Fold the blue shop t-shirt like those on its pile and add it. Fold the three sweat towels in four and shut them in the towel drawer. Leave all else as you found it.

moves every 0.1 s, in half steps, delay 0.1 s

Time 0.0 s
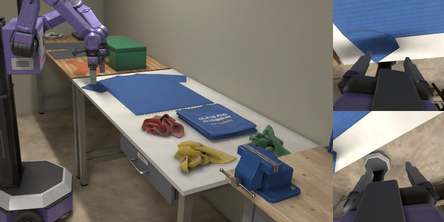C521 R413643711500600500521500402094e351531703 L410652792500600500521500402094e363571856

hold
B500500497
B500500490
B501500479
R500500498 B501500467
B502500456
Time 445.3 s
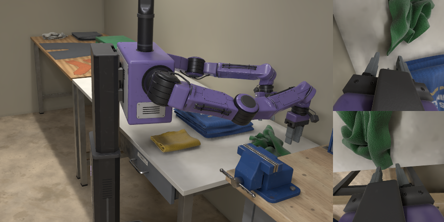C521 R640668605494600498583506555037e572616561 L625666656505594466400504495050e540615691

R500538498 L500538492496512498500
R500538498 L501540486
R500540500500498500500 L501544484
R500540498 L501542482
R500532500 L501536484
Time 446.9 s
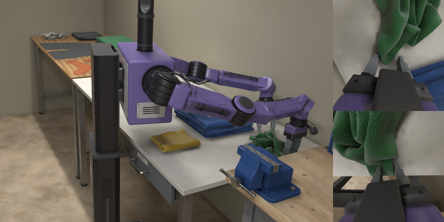C521 R640680604493600497581507558036e571618564 L626679652504593463400505502034e541617683

R502504498492500506500 L500498500500500500476
R502504498490500508500 L502498500500500500494
R500504498 L502500500500500500495
R498504498494500504500
R498504496
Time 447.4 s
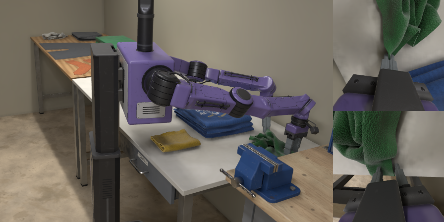C521 R640681604489599492581514557036e570613574 L626679652504593463400505502004e541617683

L500500498
L500500500500500500490
hold
hold
R500504498
R500508498
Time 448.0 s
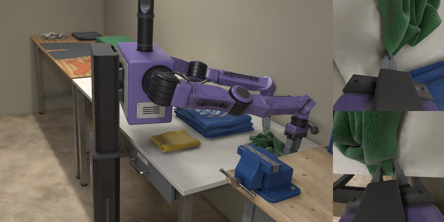C521 R640681604489599491581514557036e570613575 L626679652504593463400505502003e541617683

hold
hold
R500506498
hold
R500508498
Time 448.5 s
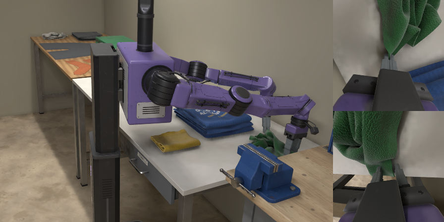C521 R639681604489599491581514557036e570613575 L626679652504593463400505502003e541617683

hold
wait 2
R500506500500500500497
R500508498
R498508498500500500496
R498508498
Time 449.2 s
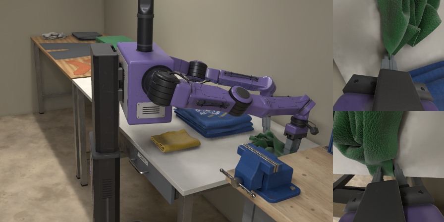C521 R639681604488599491581515557031e570613574 L626679652504593463400505502003e541617683

R498506498500500500495
R498508496
R498508496500500500496
R496508496
R496508496500500500496
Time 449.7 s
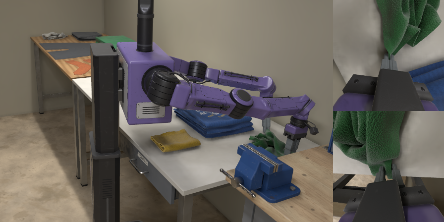C521 R639681603488599491581515557022e571615572 L626679652504593463400505502003e541617683

hold
R496508496500500500496
hold
R496508496500502500495
R496508496
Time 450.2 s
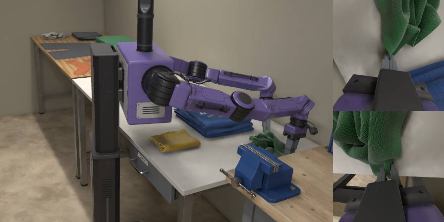C521 R638681603488599491580515558014e571616568 L626679652504593463400505502003e541617683

R496508496500500500495
R496508496
R494508496500500500493
R494506494
R494508494498500500494
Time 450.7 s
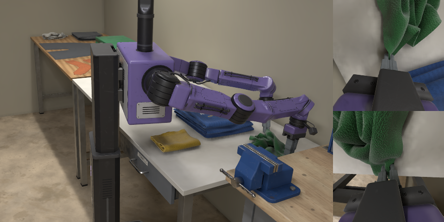C521 R637681602488599492581515557012e571618565 L626679652504593463400505502003e541617683

R496506494498500500494
R496508496498500500494
hold
R498508498500500500500
hold
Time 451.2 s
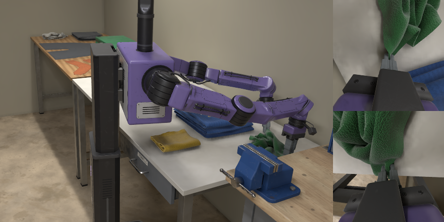C521 R637681602488599491581515557012e571618564 L626679652504593463400505502003e541617683

hold
hold
R500504498 L500498500
R500492498e500488498 L500486500e498492502
R498476498e500472498 L500470500e498476502
R498456498e500456496 L500452498e498458502
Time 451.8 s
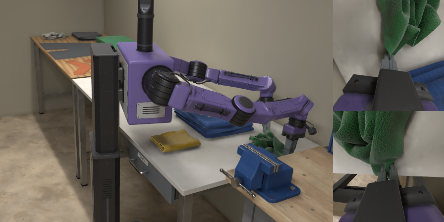C521 R637680602488599491581515557012e571617563 L626678652504593463400505502003e541616683

R498438498e500446494 L500436498e500446504
R498436498e500444496 L498436500e500444504
R500438500e500442498 L500438500e500442502
R500446500e500446502 L500446500e500446502
R500450500e500448502 L500450500e500448500
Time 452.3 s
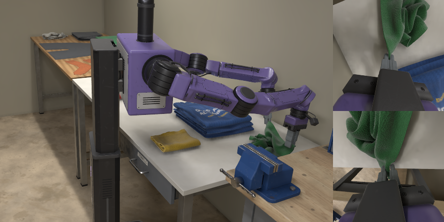C521 R636668601488599491581515557012e572605563 L626665652504593463400505502003e541604684

R500446500e500446500 L500448500e500448500
R500448500e500448500 L498448500e500448500
R500448500e500448500 L500448500e500448500
R500454500e500452502 L500454500e500452498
R500466500e498456504 L500466500e500456494
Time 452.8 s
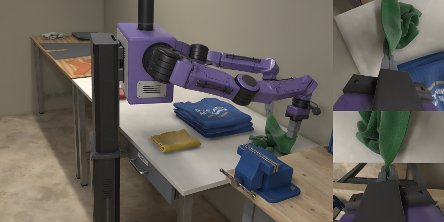C521 R636657602488599491581515557012e572595563 L626655652504593463400505502003e541593684

Re498472504 Le498472492
hold
L500498500
hold
R500498500
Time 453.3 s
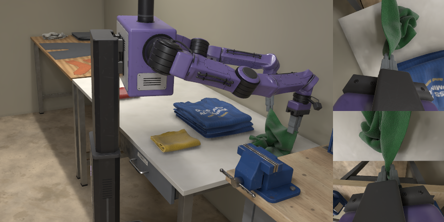C521 R636654601488599491581515557012e571591563 L626651652504593463400505502003e541590683

hold
hold
R498488498500502500500 L498490500502498500500
R498472498502504498500 L498476500504496502500
R498452494502508496500 L494460500506492504500
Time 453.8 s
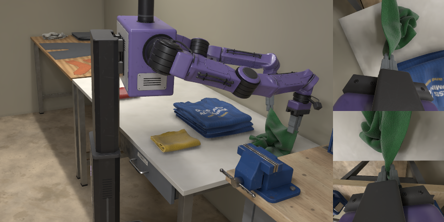C521 R636653601488599492581514556012e572591562 L626650652504593464400505501003e541590684

R496434492502512494500 L492444498510490504500
R491424488504514494500e508490450 L488436499512490505500
R489420488504514494500 L486430497512490505500
R489422486504514494500 L484430495512488505500
R489424486504516494500 L482430493512488505500
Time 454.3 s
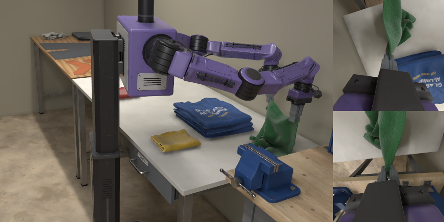C521 R635638599493600495587509549012e573589551 L624637651504596472400502494003e541586690

R485424485502516496500e502478458 L480430493514488505500e503472512
R481426485502516496500 L478430493516488505500e502472508
R479426481502516496500 L473428489518488505500
R475428479504516496500 L469430487518488505500
R473430477504518496500 L465428486520488505500
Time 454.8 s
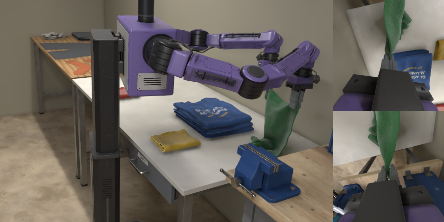C521 R632622596497600497592504539012e573583541 L619623649502599483401500486003e541579692

R471430477504518498500 L463428484520486503500
R469430477502518498500e494468456 L463428484520486503500e504456496
R469430479502516498500 L465428484518488505500
R471430481502514496500 L467428486514490505500
R473428483 L469428487510492504500
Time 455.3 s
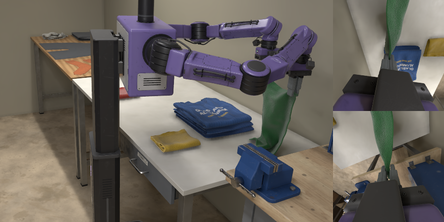C521 R625608591499600500596501527012e571576532 L612608646501600497403500477003e542570692

R471426487500506500500 L470428491506496502500
R472426491 L470426495e494456508
R472426495 L468424502e493458512
R472426497 L468424504e491460514
R472424497e489440488 L468424508
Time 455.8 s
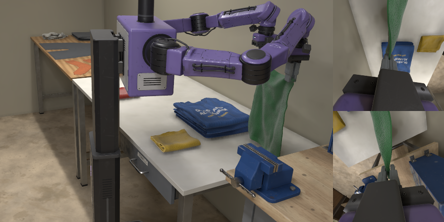C521 R620594589500600500597500525012e570568528 L606594645500600499403500475003e541562693

R470424499e488430491 L468426508
R474434501e483436489 L472434509
R478446503 L476448509
R486466501 L486466507
hold
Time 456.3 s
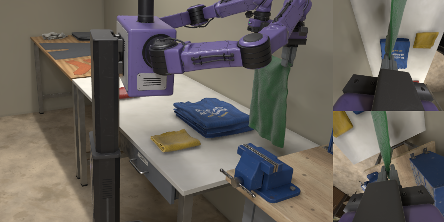C521 R615580589500600500597500525012e568554526 L600580647500600499403500475003e538552697

hold
hold
hold
hold
hold
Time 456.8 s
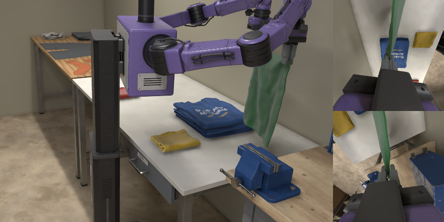C521 R615579589499600500597501525012e568554526 L600579647500600499403500475003e538552697

hold
hold
hold
hold
hold
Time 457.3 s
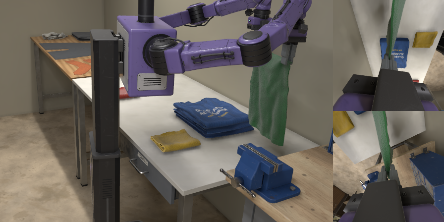C521 R615579589499600500597501525012e568554526 L600579647500600499403500475003e538552697

hold
hold
hold
hold
hold
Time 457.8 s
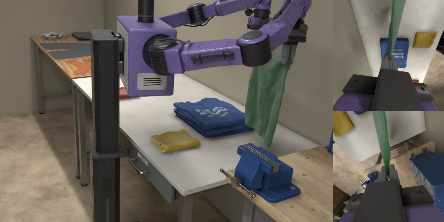C521 R615579589499600500597501525012e568554526 L600579647500600499403500475003e538552697

hold
hold
hold
hold
hold
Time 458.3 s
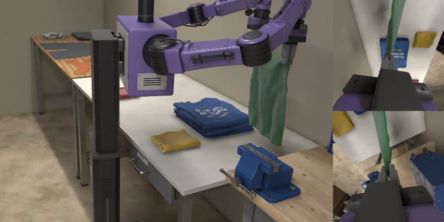C521 R615579589499600500597501525012e568554526 L600579647500600499403500475003e538552697

hold
hold
hold
hold
hold
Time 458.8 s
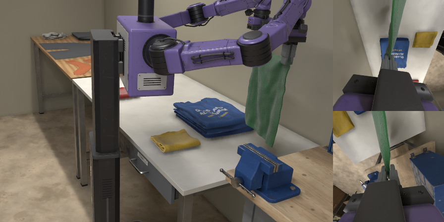C521 R615579589499600500597501525012e568554526 L600579647500600499403500475003e538552697

hold
hold
hold
hold
hold
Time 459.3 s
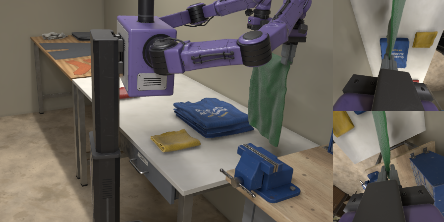C521 R615579589499600500597501525012e568554526 L600579647500600499403500475003e538552697

hold
hold
hold
hold
hold
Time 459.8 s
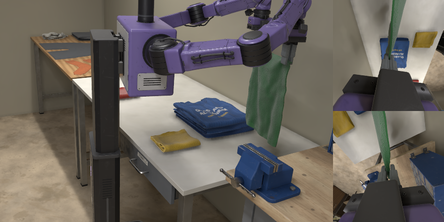C521 R615579589499600500597501525012e568554526 L600579647500600499403500475003e538552697

hold
hold
hold
hold
hold
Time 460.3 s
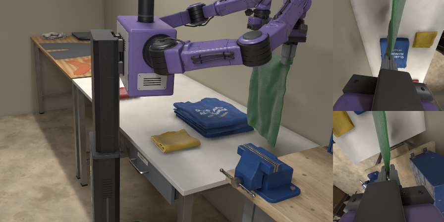C521 R615579589499600500597501525012e568554526 L600579647500600499403500475003e538552697

B493500496
B479500488
B462501478
R486492493502500498500 L484492493 B451501470
B447502468
